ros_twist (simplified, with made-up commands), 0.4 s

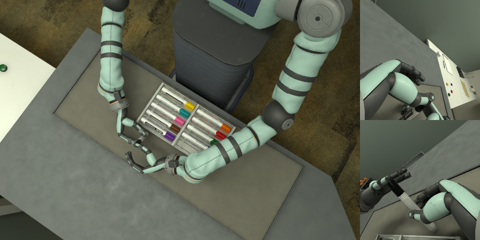R 512 -21 886, -2 99 -11, 94 -2 -34, 11, tips 13 26 105, 17 49 106, 4 49 105. L 560 -8 944, -18 -98 0, -86 16 49, 31, tips 16 -17 105, 18 -61 106, 4 -61 106. Base. Camera 556 161 1893, -16 -10 -98, -54 84 0

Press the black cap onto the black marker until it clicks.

right_twist: {linear: {x: 0.000, y: 0.000, z: 0.000}, angular: {x: 0.00, y: 0.00, z: 0.00}}
right_gripper: {position: 0.000}
right_thumb: {thumb_x: 0.000, thumb_y: 0.000, thumb_z: 0.000}
right_index: {index_x: 0.000, index_y: 0.000, index_z: 0.000}
right_middle: {middle_x: 0.000, middle_y: 0.000, middle_z: 0.000}
left_twist: {linear: {x: -0.005, y: -0.002, z: -0.026}, angular: {x: 0.00, y: 0.00, z: 0.00}}
left_gripper: {position: 0.030}
left_thumb: {thumb_x: -0.002, thumb_y: 0.000, thumb_z: 0.000}
left_index: {index_x: 0.000, index_y: 0.000, index_z: 0.000}
left_middle: {middle_x: 0.000, middle_y: 0.000, middle_z: 0.000}
cmd_vel: {linear: {x: 0.000, y: 0.000}, angular: {z: 0.000}}
